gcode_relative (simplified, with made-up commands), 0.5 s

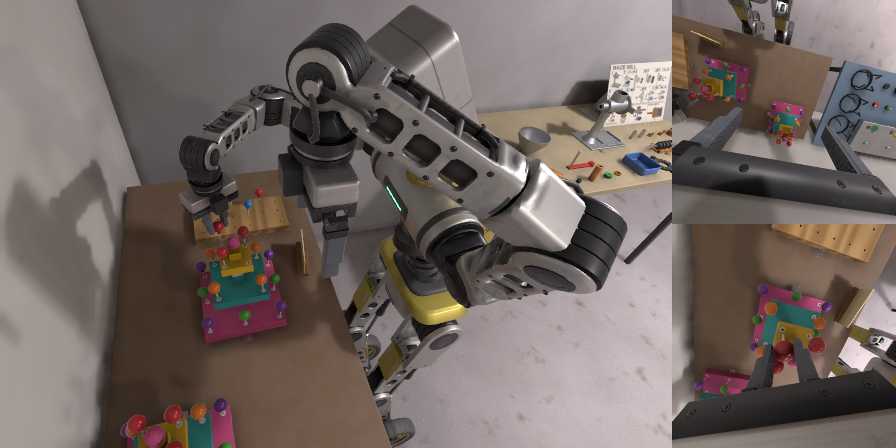R 474 -141 292, -4 -4 -100, -88 -47 5, 26. L 345 209 606, 0 0 -100, 0 100 0, 110. Base. Camera 451 529 962, -27 -65 -71, -95 29 9

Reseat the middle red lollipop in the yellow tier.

T1 G91 G1 X-0.6 Y-2.1 Z-26.5 A1.6 B-0.1 C0.0 S23.4
